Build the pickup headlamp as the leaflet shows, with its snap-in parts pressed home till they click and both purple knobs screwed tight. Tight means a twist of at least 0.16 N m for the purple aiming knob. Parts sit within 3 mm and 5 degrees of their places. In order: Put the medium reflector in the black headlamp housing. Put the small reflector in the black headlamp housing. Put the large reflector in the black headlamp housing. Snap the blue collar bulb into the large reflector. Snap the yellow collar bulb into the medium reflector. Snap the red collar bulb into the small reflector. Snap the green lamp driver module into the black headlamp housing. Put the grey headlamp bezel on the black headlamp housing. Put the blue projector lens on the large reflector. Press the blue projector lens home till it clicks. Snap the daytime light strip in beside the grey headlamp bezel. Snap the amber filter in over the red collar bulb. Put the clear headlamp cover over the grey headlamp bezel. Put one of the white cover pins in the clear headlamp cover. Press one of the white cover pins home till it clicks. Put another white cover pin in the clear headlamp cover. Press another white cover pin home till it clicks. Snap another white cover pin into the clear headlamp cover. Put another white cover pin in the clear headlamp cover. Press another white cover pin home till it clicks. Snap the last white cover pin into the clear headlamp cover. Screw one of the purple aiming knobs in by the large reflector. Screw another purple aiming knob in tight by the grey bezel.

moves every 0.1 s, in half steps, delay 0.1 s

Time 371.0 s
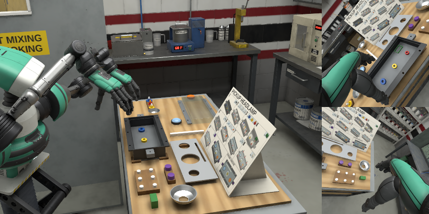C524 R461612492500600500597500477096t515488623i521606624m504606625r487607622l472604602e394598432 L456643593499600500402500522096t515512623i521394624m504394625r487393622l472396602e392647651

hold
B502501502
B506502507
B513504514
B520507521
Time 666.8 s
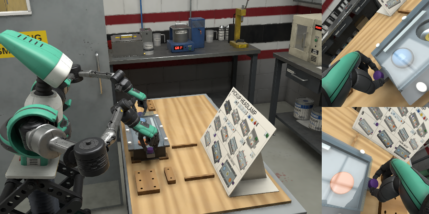C524 R487679537500600500600500496012t510528623i516566625m507545563r490543556l478542551e447634453 L470679628500600500400500506011t521471624i515434626m507455562r490457556l478458551e375637679

Rt500498500i500502500 Lt500502500i500499500
Rt500498500i500502500 Lt500502500i500498500
Rt501493500i500505500m500499502r500499502l500499501 Lt499506500i500495499m500501502r500501502l500501501
Rt503494500i500507500m500499506r500498504l501498503 Lt497506500i500494499m500501506r500500504
R500498500t504496501i500504500m500498507r500498507l501498506 Lt495505500i500496499r500501503l501502505
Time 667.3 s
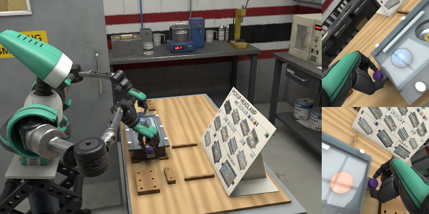C524 R487679537500600500600500495018t511524624i516570625m507544564r490542556l478541551e447634453 L470679628500600500400500507017t521475624i515430626m507456563r490458557l478459552e375637679

Ri499501500m499499507l501499504 Li500499500m500500506r500502506l501501504
Rm499500506 Lm500500506r500502505
Rt501500500r500500502l500500502 Lt498500500m500500505r500501505l500500502
R500498500i500499500r500500502 L500498500r500500502l500500502
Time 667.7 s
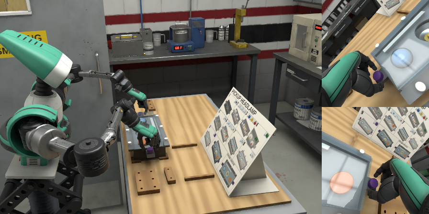C524 R487679537500600500600500495022t514521624i515573625m506543572r490541563l479540556e447634453 L470679628500600500400500507022t516479624i515427625m507456572r490460563l479460556e375637679

R500488500 L500488500m500500502r500500502
R498476500r500500502l500500502 L500476500l500500502
R499458496 L498458502
R498446488 L496446512
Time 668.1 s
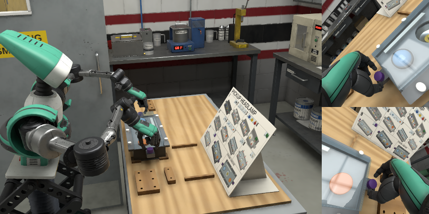C524 R487676537500600500600500495022t514521624i515573625m506543574r490541565l478540558e447632453 L470676628500600500400500507022t515479624i515427625m507457574r490460566l478460558e375636679

R500438464l501499501 L488436533l501500501
R500440439 L480436556
R499444421e445486442 L476442569
R499454421e442488446 L476450571
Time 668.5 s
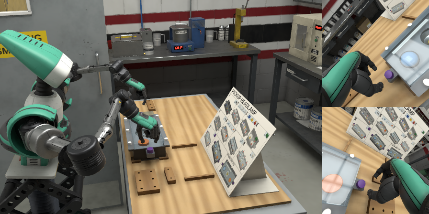C524 R487664529500600501600500495022t514521624i515573625m506543574r490541566l479539560e440629445 L468664636500600500400500506021t515479624i515427625m507457574r490460566l479461559e369634679

R499474431 L479472561
R500492449 L486490548
R500502474 L493500527
R502500490498500500500
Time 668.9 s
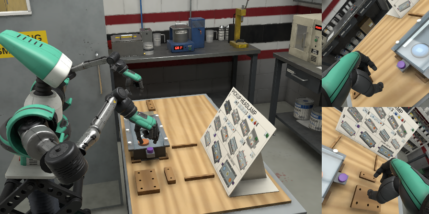C524 R487659516500600501600500495022t514521624i515573625m506543574r490541566l479539560e432629438 L464659648500600500400500507021t515479624i515427625m507457574r490460566l479461559e363634679

hold
hold
hold
hold
